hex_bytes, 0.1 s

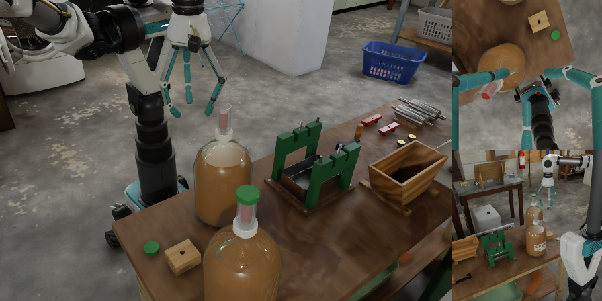R -66 380 681, 0 100 1, -95 -1 32, 60, tips 0 -37 200, 31 18 199, -31 18 199. Camera 750, 1 59 81, 100 -2 0

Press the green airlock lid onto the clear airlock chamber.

8B488D902805802714A5C800800800800800800800800800
